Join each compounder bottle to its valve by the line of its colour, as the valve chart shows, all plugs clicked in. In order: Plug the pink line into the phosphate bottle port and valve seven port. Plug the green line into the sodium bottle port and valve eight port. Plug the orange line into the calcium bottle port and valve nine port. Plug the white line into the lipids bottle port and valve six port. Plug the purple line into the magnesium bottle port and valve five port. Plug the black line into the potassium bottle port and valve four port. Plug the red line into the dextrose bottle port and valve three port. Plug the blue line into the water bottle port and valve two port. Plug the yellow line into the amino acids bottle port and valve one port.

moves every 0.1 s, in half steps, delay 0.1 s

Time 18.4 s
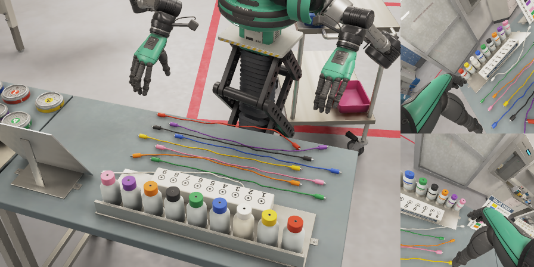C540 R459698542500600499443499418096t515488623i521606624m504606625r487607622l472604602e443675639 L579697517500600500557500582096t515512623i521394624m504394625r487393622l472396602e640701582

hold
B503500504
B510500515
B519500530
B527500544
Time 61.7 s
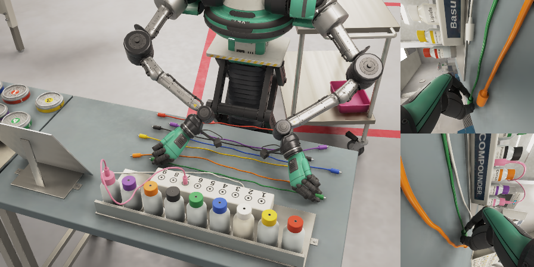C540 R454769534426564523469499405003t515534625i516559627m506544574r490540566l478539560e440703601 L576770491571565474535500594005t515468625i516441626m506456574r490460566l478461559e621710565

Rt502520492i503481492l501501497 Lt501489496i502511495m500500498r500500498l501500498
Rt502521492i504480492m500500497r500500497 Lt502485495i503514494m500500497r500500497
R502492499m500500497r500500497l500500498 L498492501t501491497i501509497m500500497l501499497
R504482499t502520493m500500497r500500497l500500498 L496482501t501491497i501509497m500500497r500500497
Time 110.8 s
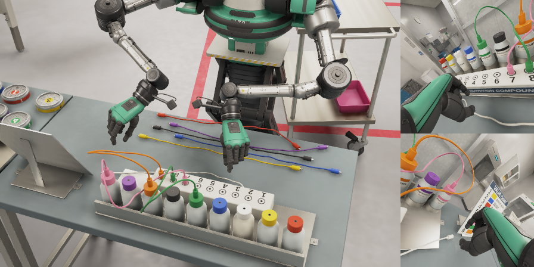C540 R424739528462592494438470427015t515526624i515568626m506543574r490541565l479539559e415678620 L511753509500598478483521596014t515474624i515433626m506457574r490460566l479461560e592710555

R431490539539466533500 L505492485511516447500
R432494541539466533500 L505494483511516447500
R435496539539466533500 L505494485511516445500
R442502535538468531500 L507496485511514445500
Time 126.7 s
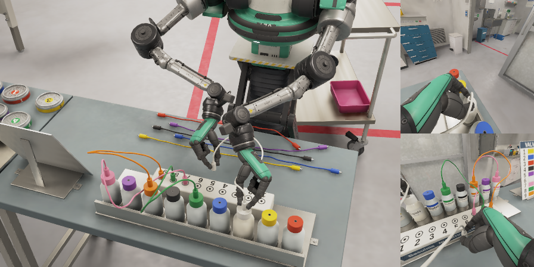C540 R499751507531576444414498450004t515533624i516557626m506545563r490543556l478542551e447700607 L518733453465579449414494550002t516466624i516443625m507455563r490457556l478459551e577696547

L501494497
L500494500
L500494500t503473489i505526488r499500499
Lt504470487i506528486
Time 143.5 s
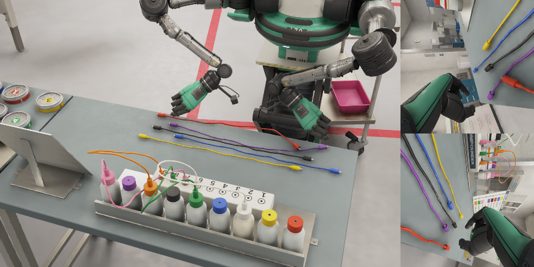C540 R469754580432564535454500411015t516526625i515568625m507544574r490540566l479539559e453677626 L592755545575565510487500599015t515474624i515432625m506456574r490460566l478461560e611673530

hold
hold
R499510498 L500512500
R495522498 L499524503
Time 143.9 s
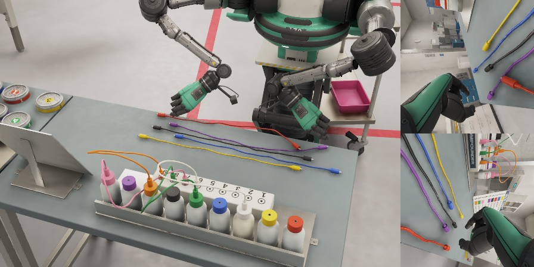C540 R468754580432564535454500411015t515526625i515568625m507544574r490540566l479539559e453677626 L592755545575565510487500599015t515474624i515432625m506456574r490460566l478461560e611674530

R493528498e502518499 L497530503501502497500
R493528498498498501500e503522501 L497528503
R496520499e503516501 L499520503
R498510501e503510501 L500512500
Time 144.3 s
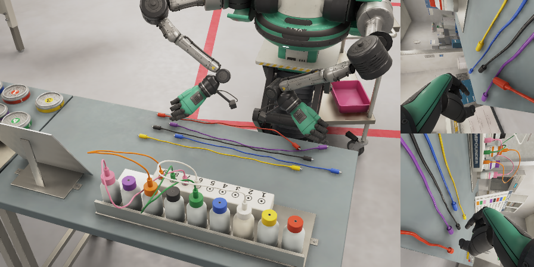C540 R467760580431564534455499411015t516526625i515568625m507544574r490540566l479539559e454680625 L591761546576564510488500599015t515474624i515432625m506456574r490460566l478461560e608678531

Re501508504
hold
R500500500
hold
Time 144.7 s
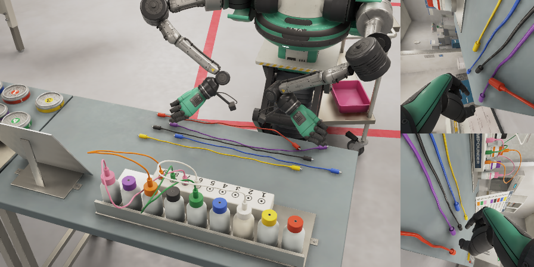C540 R467761580431564534455499411015t516526625i515568625m507544574r490540566l479539559e454681626 L591761546576564509488500599015t515474624i515432625m506456574r490460566l478461560e608678531

R500502500 L500502500
R501514502501496502500e501514504 L501514502
R501528504501492502500e501524510 L501528502
R501538504500490500500e504530511 L500536500
R501538502500490500500e502526512 L500536500
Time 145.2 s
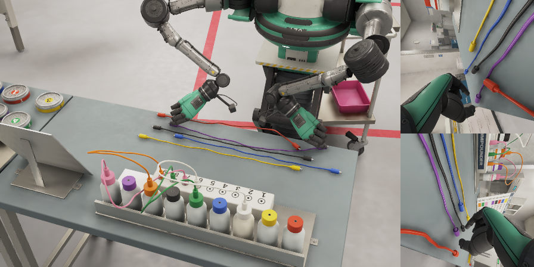C540 R467767580429564531459499409015t516526625i515568625m507544574r490540566l479539559e454685627 L591767546576564510488500599015t515474624i515432625m506456574r490460566l478461560e607681532

R501526502500492500500e503520509 L500526500
R500514500e501512508 L501514502
L502506499
hold
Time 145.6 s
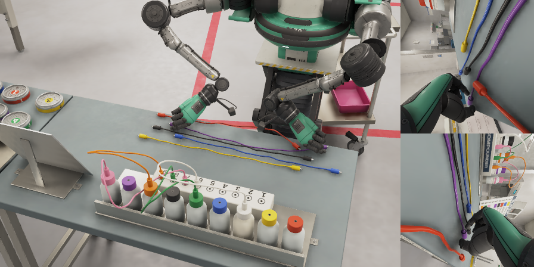C540 R467770580429564529462499408015t515526625i515568625m507544574r490540566l479539559e454688628 L591770546576564509488500599015t515474624i515432625m506456574r490460566l478461560e606684532

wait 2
R500500500500498500500t500506500i500496500 Lt500495500i500505500
R502500499500496500500 L500500500500498500500
Rt500506500i500495500e501504508 Lt500495500i500505500
Rt500505500i500495500 Lt500496500i500506500
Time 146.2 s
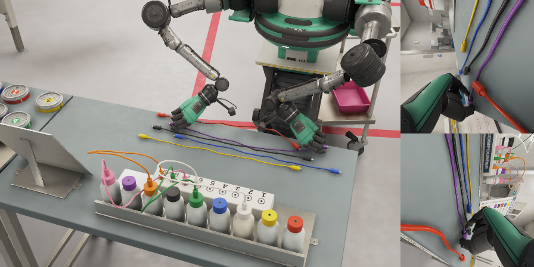C540 R467770580428564528463499407009t515531625i515565625m507544574r490540566l479539559e454688629 L591770546576564510487500599009t515470624i515436626m506456574r490460566l478461560e606684532

Rt500505500i501495500 Lt501496500i501506500
Rt500505500i501495500 Lt500496500i501506500
Rt500502499i500499499 Lt500498500i501507500
Rt501507498i501493498m500500499r500500499l500500499 Lt500496499i501507498l501500499
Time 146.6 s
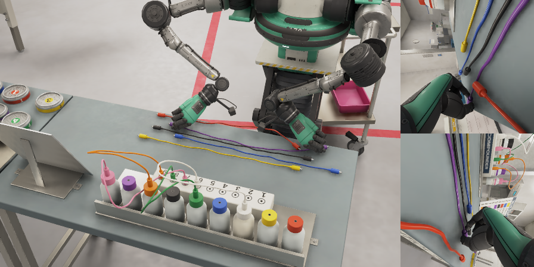C540 R467770580428564528463499407003t515534625i516561626m507544574r490540566l479539559e454688629 L591770546576564510487500599004t515467625i515440627m506456574r490460566l478461560e606683532

Rt502512496i502488496m500500497r500500497l500500497 Lt501490496i502512495m500500497r500500497l501499498
Rt501510497i501490497 L500500500t502484494i503516493l501500497
R502492499t501506498i501494498m500500497r500500497 L497492497m500500497r500500497l501500497
R502482499m500500497r500500497l501501498 L493482492m500500497r500500497l501500497
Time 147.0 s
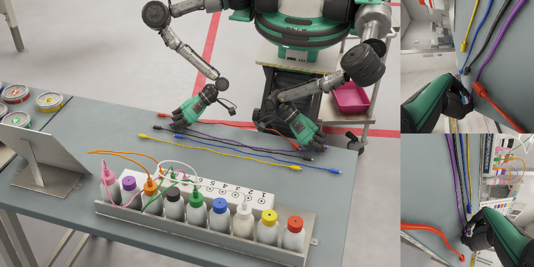C540 R467770580428564528463499407002t515535624i516560625m507544572r490540563l479539557e454688630 L591770546576564510487500599002t515466624i516442626m506456571r490460564l479461557e606683532

R506468498m500500497l501501498 L488468485t501490497i502511496m500500497r500500497
R508458497m500500497r500500497l501501498 L485458480t501494499i501507498m500500497r500500497l500500498
R509454497m500500497r500501498l500500498 L483454483m500500497r500499497l500500498
R508460497 L487458488t501493498m500500497l500499498
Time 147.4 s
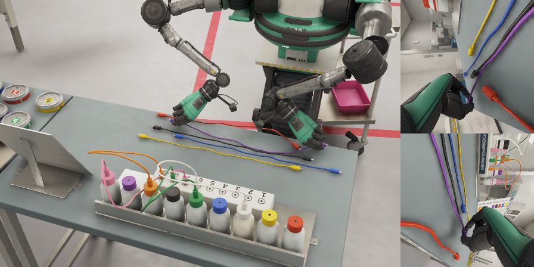C540 R469763579428564528463499407003t515535624i516560625m507544568r490540560l479540554e454686632 L588763542576564510487500599003t515467624i516442626m506456568r490460560l479461554e607678531

R504474499m500500497r500501499l500501499 L492474494m500500497
R502490499
Lr500498499l500499500
Rr500501499
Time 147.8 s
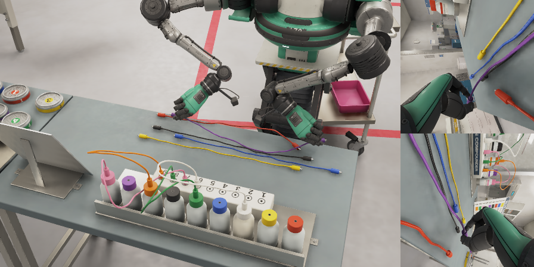C540 R469758579428564528463499407003t515535624i516560625m507544565r490541559l479541553e453685633 L587759541576564510487500599003t515467624i516442626m506456565r490459558l479460553e608676531

hold
R495494487494502494500 L490494497498500507500
R488488470485506488500 L476488491495498517500
R475474441476514479500 L447478482492496530500e504476499
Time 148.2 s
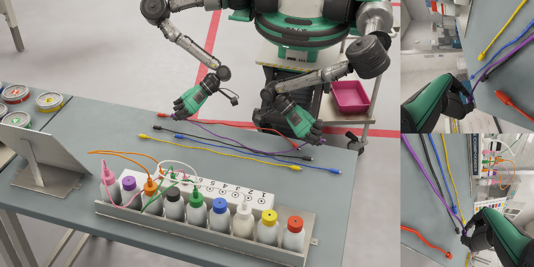C540 R468757576431568526461496408003t515535624i516560625m507544565r490542558l479541553e453684635 L585758541573568509487500599003t515467624i516442626m506456565r490458558l478459553e608675531

R464462415469518471500 L422472476489496542500e498472501
R454452398464520464500t501507498 L403470470489496546500e496474501
R448450393464520464500t501509497i501492498l500500499 L397474470489494548500e492484503
R445442392462520464500t501510497i501491497m500501499r499501499 L392476470489494548500t501492498i501508497
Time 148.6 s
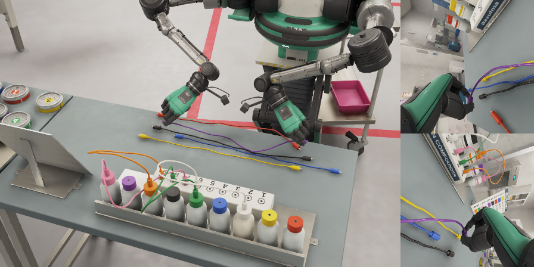C540 R459748554455588514445485418002t515535624i516560625m507544565r490542558l479541552e453678636 L562753534544590505482503598003t515467624i516442626m506456565r490458558l478459553e607670531

R446440394462518464500t502512496i502489496r499501498l500500499 L392480470487496549500t501490498i501510497l500500499
R446438398462518464500t502513496i502487496m500501498 L392486470487496549500t502489497i502511496m500499499r499499499
R444438399462520464500t502514495i502487495 L393490472487496549500t502487496i502512496l500499499
R444440399462520464500l500500499 L393494472487494549500t502486495i503514495m500499498r500499499e475508509
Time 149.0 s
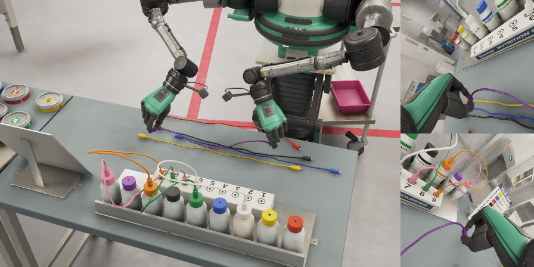C540 R449736532480598494430482431002t515536624i516559625m507545563r490543556l478541552e452676634 L539751528512599498477504597003t515466624i516442626m506455564r490457557l478458552e604671532

R447442396462520464500 L393496472487494549500t502485495i503515495r500500499e474510511
R451448394463520466500 L394498469487496549500i502516494l500500499
R457454388463520466500 L393500467487496549500e479542512
R469474386463520466500e515506427 L396506468487496549500e479574514
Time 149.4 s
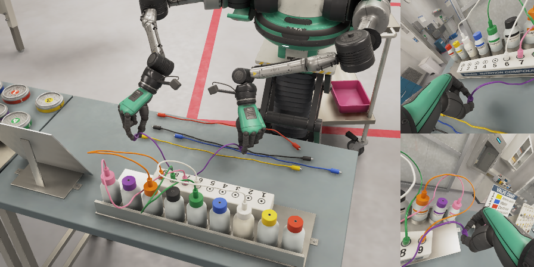C540 R440726509503595470417485446002t515536624i516560625m507545563r490543556l478541551e454675624 L515750521479597490472504596003t515466624i516442626m506455563r490457556l478458551e598675535

R479490380463520466500e520512419 L397508466487494549500e486590520
R492504391465520466500e524518424 L410508466487494549500e490584525
R503520410467520467500e526528436 L426512469489496546500e494576525
R507522436472516474500e522526454 L447508474490496537500e499562522
